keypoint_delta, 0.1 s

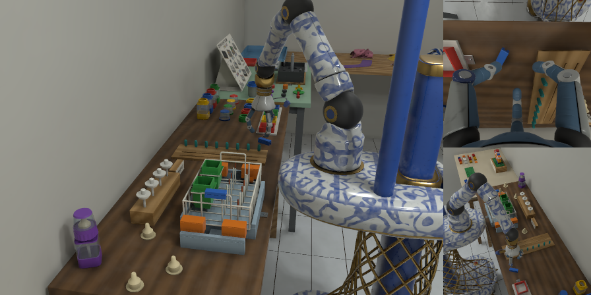R 159 612 1534, -1 100 -1, -65 -1 -76, 61, tips 0 -39 147, 33 19 146, -33 19 147. Base. Camera 686, 0 41 91, 100 1 0

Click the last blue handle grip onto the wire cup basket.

R507519527499500498502501508t500500500i500500500m500500500
